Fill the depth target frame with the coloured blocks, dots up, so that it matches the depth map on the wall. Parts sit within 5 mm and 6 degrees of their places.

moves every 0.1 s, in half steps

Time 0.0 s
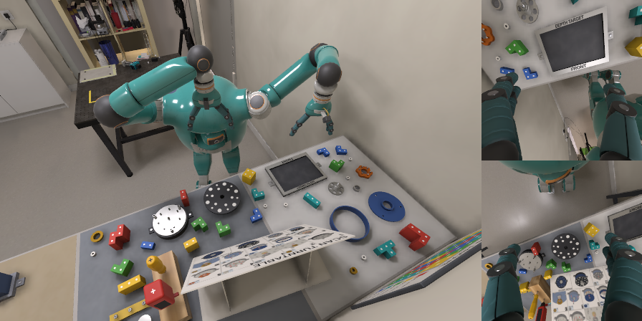C550 R470624398500600500600500508126t500425646i512574647m488574647e402594379 L565642407500600500400500491126t500575645i512426647m488426647e580601477

hold
R500494500e508508493 L500496500
R501482502e520514485 L501482502e501486502
R501468502498500501500e526508483 L501468502498500501500e503472503
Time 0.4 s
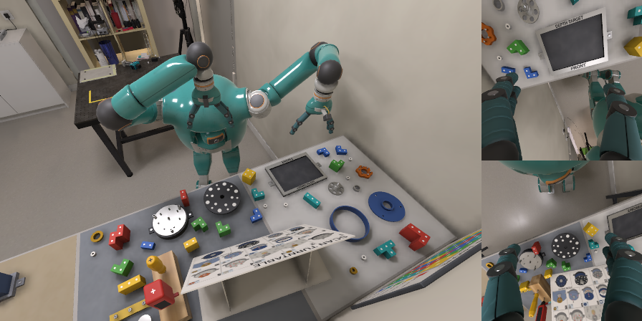C550 R470621398500600500600500508126t500425646i512574647m488574647e404595377 L565639407500600500400500491126t500575645i512426647m488426647e580600477

R499456504e521486493 L499454503e505462503
R499444504498500501500e511464507 L499444503497500499500e506458500
R499446503e502454512 L501444502e508458497
R499452503e498454513 L501452502e508458499
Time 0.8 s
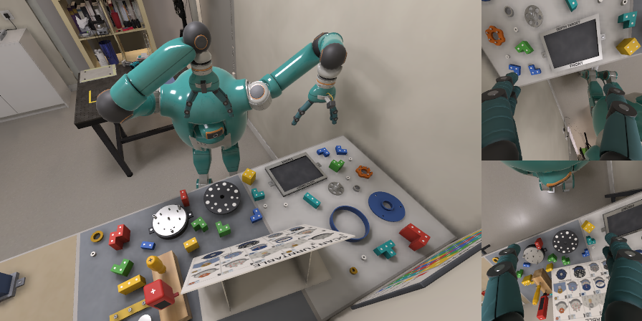C550 R469609399500600498600500508126t500425646i512574647m488574647e407589378 L565627407501600498400500491126t500575645i512426647m488426647e582592478

R501458502498500501500e496456514 L500458500e509458501
R501458502e497456516 L498458501498500501500e509460501
R501458502e493456517 L499458503e511462501
R499460503e491458518 L501460502e514464497
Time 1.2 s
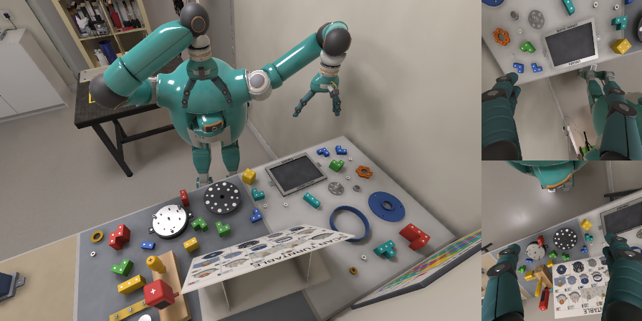C550 R470600400500600497600501508126t500425646i512574647m488574647e406579381 L565618408500600497400500491126t500575645i512426647m488426647e584583478

R500462500e492460520 L500462500e516466492
R501464496e491462524 L499464498e521474487
R500474494502500499500e487466525 L501474496502500499500e525486479
R499490492504500499500e487482519 L502490493504500501500e523500473
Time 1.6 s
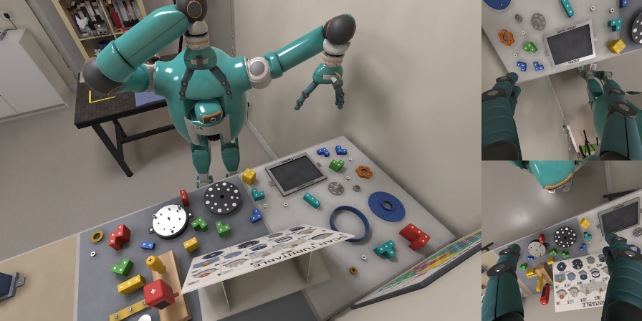C550 R470593399500600498600500509126t500425646i512574647m488574647e404570386 L565611407500600498400500491126t500575645i512426647m488426647e588578475

R501504489 L500504494e514510479
R500506494503500501500 Le503506491
R499500498 L499500498500500500500
hold
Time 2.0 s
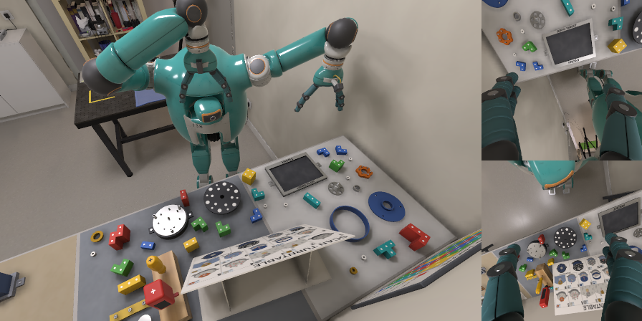C550 R470594397500600500600500509126t500425646i512574647m488574647e404571387 L565612406500600500400500491126t500575645i512426647m488426647e590579472

hold
L491518492500508500500t500493500i500507500m500507500
L480544479500516500500t500488500i500512500m500512500
L468572466500526500500t500488500i500512500m500512500
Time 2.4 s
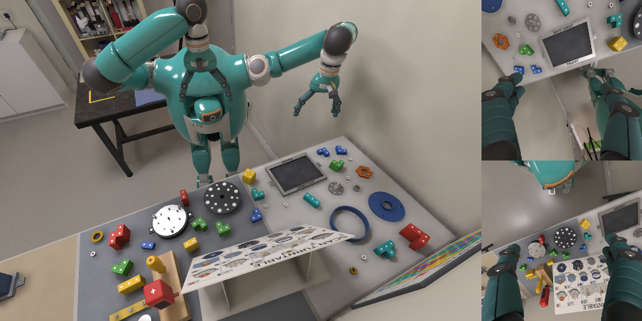C550 R470594398500600500600500509126t500425646i512574647m488574647e404571387 L562618403500600500400500499114t500567646i512435647m488435647e591581470

L459588459500534500500t500490500i500511500m500511500
L455594452500538500500t500493500i500511500m500511500
L453588442498542501500t500495500i500511500m500511500
L452578432498544501500t500495500i500511500m500511500
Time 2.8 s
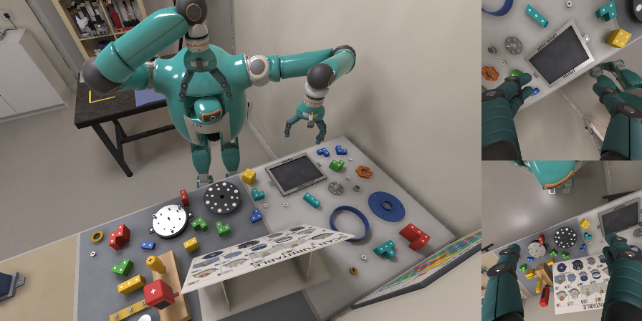C550 R470594398500600500600500509126t500425646i512574647m488574647e404571387 L553638392500600500404500529093t500558646i512448647m488448647e594595454

L451568423498546501500t500494500i500511500m500511500
L446558419500546500500t500493500i500511500m500511500e472566398
L439550417500544500500t500492500i500511500m500511500e461546401
L427540419497542499500t500491500i500505500m500505500e454524406
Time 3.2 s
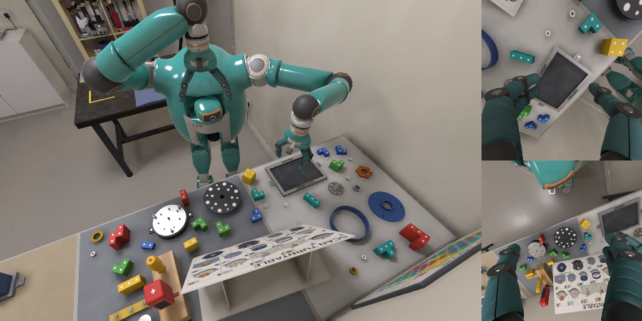C550 R470594398500600500600500509126t500425646i512574647m488574647e404570387 L540650374500600501419499558073t500550646i512460647m488460647e588609432

L418534424497542499500t500491500i500505500m500505500e446518408
L419536421498540501500t500491500e439524413
L425538420498540501500t500496500i500501500m500501500
L429546420498540501500t500496499i500506499m500506499
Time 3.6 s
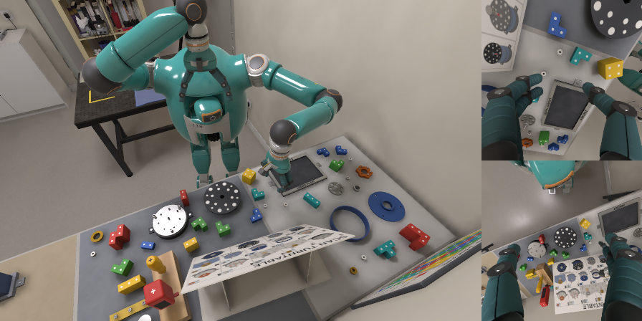C550 R470594398500600500600500509126t500425646i512574647m488574647e404571387 L523658357501600501440500580061t500541646i512463647m488463647e575615412

L430552422498538501500i500501500m500501500
L434556434498532501500t500495499i500504499m500504499
L441556448498524501500t500498500i500498500m500498500
L463548470498512501500
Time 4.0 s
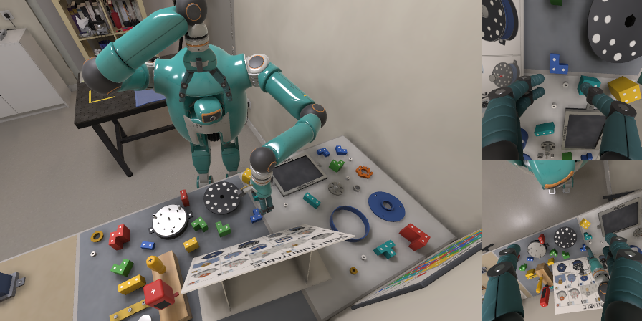C550 R470594398500600500600500509126t500425646i512574647m488574647e404571387 L510670344501600501459499591055t500537645i512465646m488465646e560621400

L486538490498504501500
L499524498
L502514499498500501500
hold
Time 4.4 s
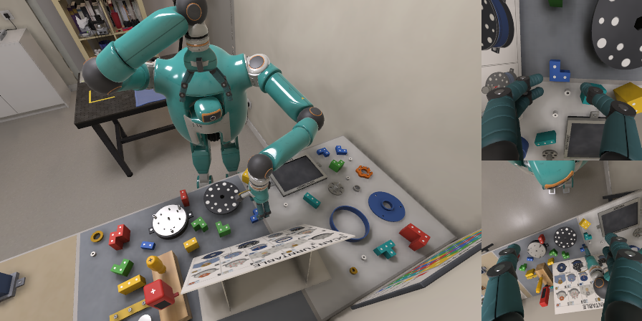C550 R470594398500600500600500509126t500425646i512574647m488574647e404571387 L509675343501600500460500592057t500538645i512464646m488464646e558624400

hold
hold
hold
L501524497t500498500i500501500m500501500
L500548494t500494500i500504500m500504500
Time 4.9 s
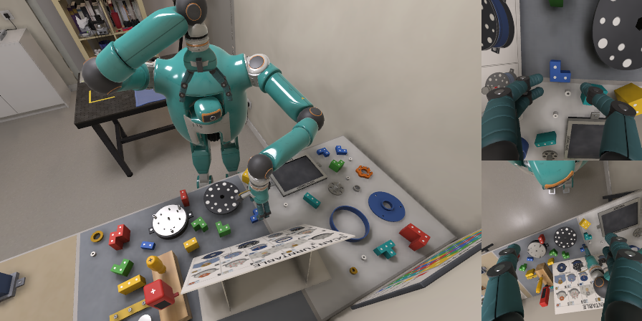C550 R470594398500600500600500509126t500425646i512574647m488574647e404571387 L509677343501600500460500591057t500538645i512464646m488464646e558624400

L498554494t500498500i500502500m500502500
L499540496t500494499i500505499m500505499
L500526500t500501500i500499500m500499500
L501514502i500499500m500499500
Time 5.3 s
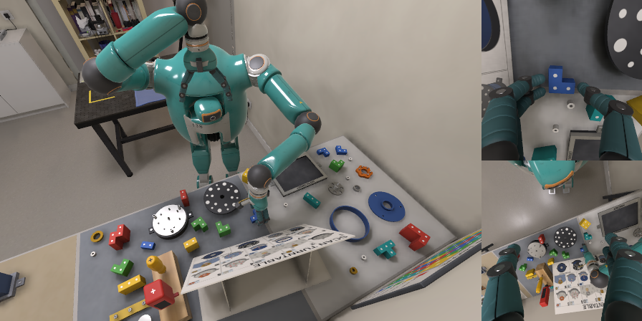C550 R470594398500600500600500509126t500425646i512574647m488574647e404571387 L509686342501600500460500591048t500533645i512467646m488467646e557629400

L500506500
hold
Lt500501500
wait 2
L500502500t500495500i500505500m500505500
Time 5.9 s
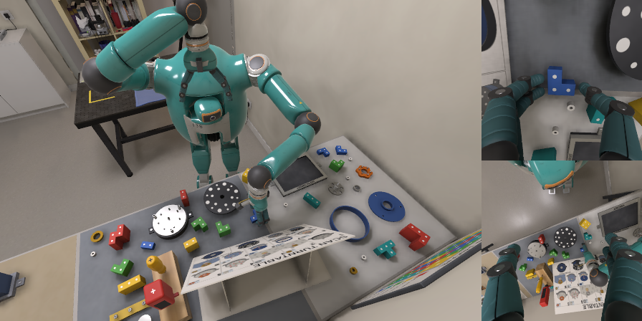C550 R470594398500600500600500509126t500425646i512574647m488574647e404571387 L509687342501600500460500591053t500535645i512466646m488466646e557629400

L501506497
hold
L500502500t500495500i500505500m500505500
Lt500495500i500504500m500504500
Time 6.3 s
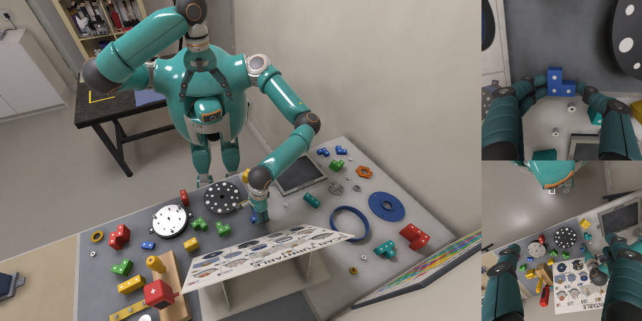C550 R470594398500600500600500509126t500425646i512574647m488574647e404571387 L509688342501600500460500591042t500530645i512471646m488471646e557629400

Lt500495500i500504500m500504500
Lt500498500i500501500m500501500
L500496500t500494498i500504499m500504499
L500472500t500490497i500507498m500507498
L502442499t500489497i500508498m500508498
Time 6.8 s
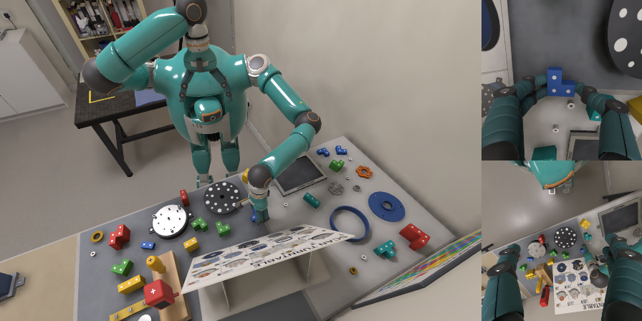C550 R470594398500600500600500509126t500425646i512574647m488574647e404571387 L509683342501600500460500591039t500528645i512472646m488472646e557628400

L513412508t500489497i500509498m500509498
L528398520
L561420543
L592458562
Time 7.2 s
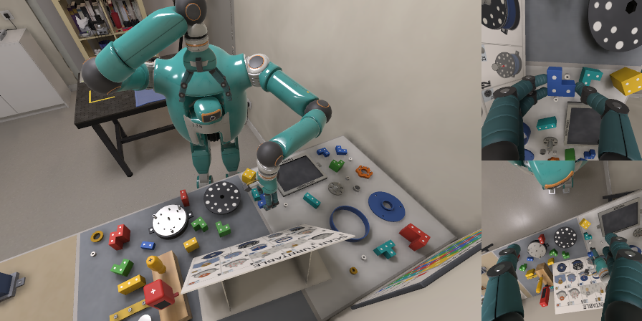C550 R469594398500600500600500509126t500425646i512574647m488574647e404571387 L519666349501600499460501591039t500528645i512472646m488472646e565619403

L611488573
L611496575
L612500577
L609500575
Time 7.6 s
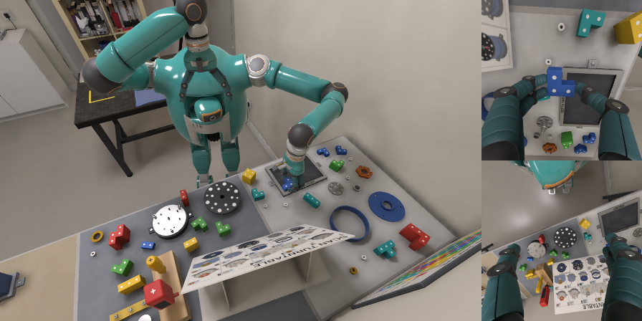C550 R470594398500600500600500509126t500425646i512574647m488574647e404571387 L543665365501600499460501591039t500528645i512472646m488472646e584615423

L611500575
L611500575
L611500575
L609504573501498497500
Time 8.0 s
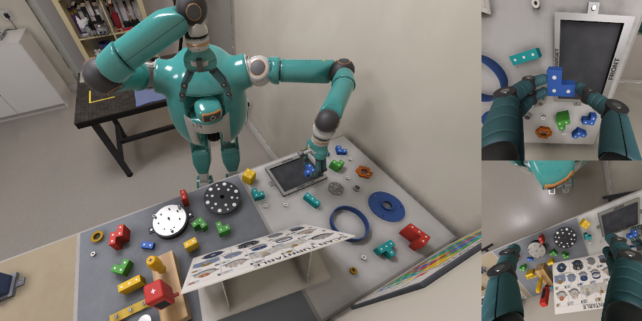C550 R470594398500600500600500509126t500425646i512574647m488574647e404571387 L567665381501600500459501591039t500528645i512472646m488472646e594604448

L595526563
L574550551
L543554528
L516542510500500500500
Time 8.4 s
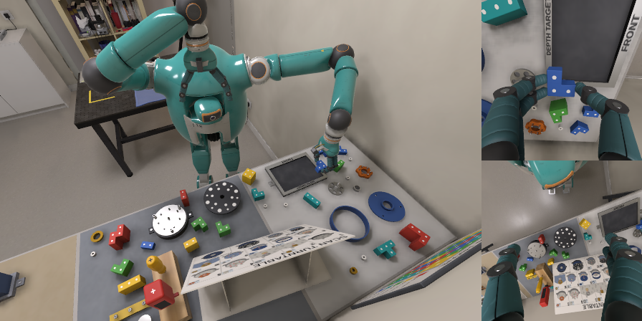C550 R470594398500600500600500509126t500425646i512574647m488574647e404571387 L580675390501600500459501591039t500528645i512472646m488472646e595596460

L500528500
L498516501
L500506500
hold
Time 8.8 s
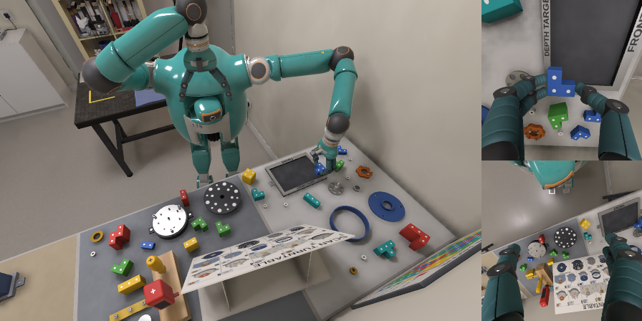C550 R470594398500600500600500509126t500425646i512574647m488574647e404571387 L580678390501600500459500591039t500528645i512472646m488472646e595598460

hold
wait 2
L497518499498500501500
L497536499
L498532501
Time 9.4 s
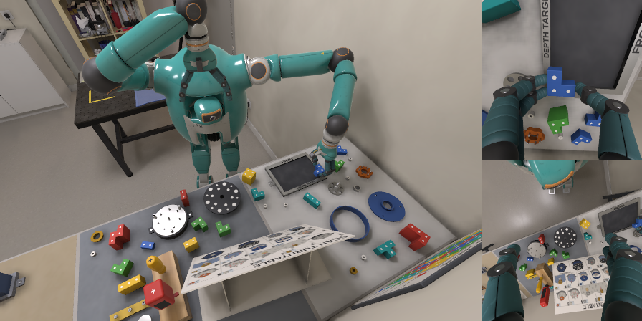C550 R470594398500600500600500509126t500425646i512574647m488574647e404571387 L579681390501600499459501591039t500528645i512472646m488472646e596600459

L501518502
L502510499
L502510499
L502508499
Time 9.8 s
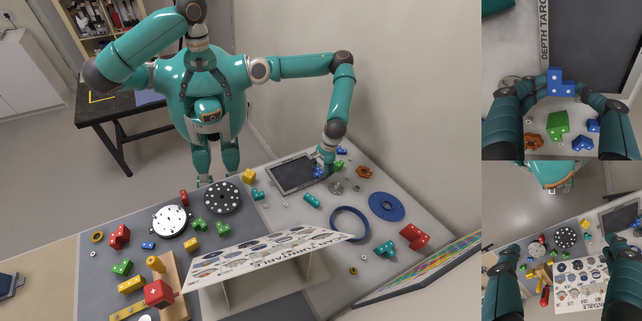C550 R470594398500600500600500509126t500425646i512574647m488574647e404571387 L580685390501600499459501591039t500528645i512472646m488472646e596601459

L500506500
L500504500
hold
hold
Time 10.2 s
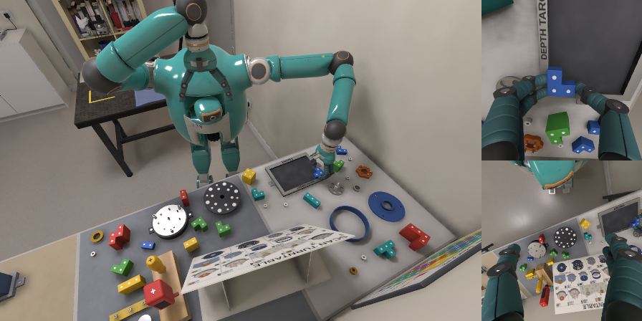C550 R470594398500600500600500509126t500425646i512574647m488574647e404571387 L580686390501600499459501591039t500528645i512472646m488472646e596602459

hold
Lt500495499i500504499m500504499
Lt500501500i500501500m500501500
Lt500502500i500498500m500498500
L500494500t500502500i500497500m500497500
L500472500t500503500i500496500m500496500
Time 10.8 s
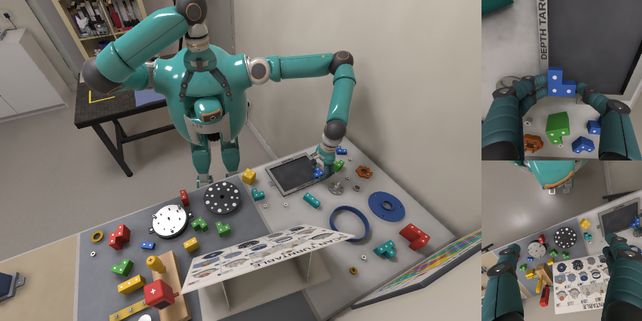C550 R470594398500600500600500509126t500425646i512574647m488574647e404571387 L580685390501600499459501591043t500530645i512470646m488470646e596601459

L499444496500498500500t500507500i500493500m500493500
L492424482500482500500
L484422463500462500500
L480446452500436500500
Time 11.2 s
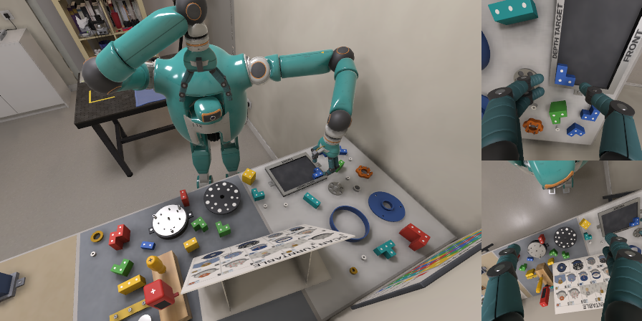C550 R470594398500600500600500509126t500425646i512574647m488574647e404571387 L578671386501600499447502585055t500536645i512464646m488464646e595598458

L478474446501416502500
L480492446501408502500
L481496449500406500500
L480500452500404500500
